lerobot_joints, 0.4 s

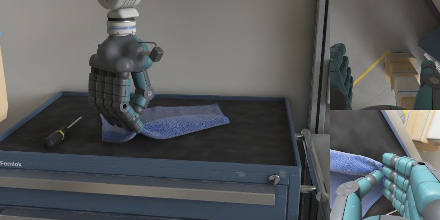R joints -26 79 117 73 -74 -80, 256 -506 71, -5 3 -100, -17 99 4, 0, tips 0 -17 180, 43 5 183, 14 5 183, -14 5 183, -43 5 183. L joints 49 13 56 15 -104 97, 652 241 98, 0 0 -100, 0 -100 0, 156, tips 0 97 180, 43 -93 183, 14 -93 183, -14 -93 183, -43 -93 183. Torso joints 728. Camera -586 -41 407, 79 -53 -32, -56 -82 -3
{"right_j1.pos": -25.9, "right_j2.pos": 78.9, "right_j3.pos": 117.0, "right_j4.pos": 72.8, "right_j5.pos": -74.4, "right_j6.pos": -80.5, "right_grip.pos": 0, "right_thumb_x.pos": 0.0, "right_thumb_y.pos": -17.1, "right_thumb_z.pos": 180.1, "right_index_x.pos": 42.7, "right_index_y.pos": 5.4, "right_index_z.pos": 183.2, "right_middle_x.pos": 14.2, "right_middle_y.pos": 5.5, "right_middle_z.pos": 183.2, "right_ring_x.pos": -14.2, "right_ring_y.pos": 5.4, "right_ring_z.pos": 183.2, "right_little_x.pos": -42.7, "right_little_y.pos": 5.3, "right_little_z.pos": 183.2, "left_j1.pos": 49.4, "left_j2.pos": 12.9, "left_j3.pos": 56.4, "left_j4.pos": 14.9, "left_j5.pos": -104.3, "left_j6.pos": 97.1, "left_grip.pos": 100, "left_thumb_x.pos": 0.0, "left_thumb_y.pos": 96.6, "left_thumb_z.pos": 180.2, "left_index_x.pos": 42.7, "left_index_y.pos": -93.4, "left_index_z.pos": 183.4, "left_middle_x.pos": 14.2, "left_middle_y.pos": -93.4, "left_middle_z.pos": 183.4, "left_ring_x.pos": -14.2, "left_ring_y.pos": -93.4, "left_ring_z.pos": 183.4, "left_little_x.pos": -42.7, "left_little_y.pos": -93.4, "left_little_z.pos": 183.4, "t1.pos": 728.5}

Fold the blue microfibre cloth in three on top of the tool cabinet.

{"right_j1.pos": -27.8, "right_j2.pos": 75.8, "right_j3.pos": 118.3, "right_j4.pos": 68.6, "right_j5.pos": -73.8, "right_j6.pos": -82.0, "right_grip.pos": 0, "right_thumb_x.pos": 0.0, "right_thumb_y.pos": 12.4, "right_thumb_z.pos": 164.9, "right_index_x.pos": 42.7, "right_index_y.pos": -6.4, "right_index_z.pos": 177.8, "right_middle_x.pos": 14.2, "right_middle_y.pos": -6.4, "right_middle_z.pos": 177.8, "right_ring_x.pos": -14.2, "right_ring_y.pos": -6.4, "right_ring_z.pos": 177.8, "right_little_x.pos": -42.7, "right_little_y.pos": -6.4, "right_little_z.pos": 177.8, "left_j1.pos": 49.5, "left_j2.pos": 12.9, "left_j3.pos": 56.2, "left_j4.pos": 14.9, "left_j5.pos": -104.2, "left_j6.pos": 97.1, "left_grip.pos": 100, "left_thumb_x.pos": 0.0, "left_thumb_y.pos": 96.6, "left_thumb_z.pos": 180.2, "left_index_x.pos": 42.7, "left_index_y.pos": -93.4, "left_index_z.pos": 183.4, "left_middle_x.pos": 14.2, "left_middle_y.pos": -93.4, "left_middle_z.pos": 183.4, "left_ring_x.pos": -14.2, "left_ring_y.pos": -93.4, "left_ring_z.pos": 183.4, "left_little_x.pos": -42.7, "left_little_y.pos": -93.4, "left_little_z.pos": 183.4, "t1.pos": 728.5}
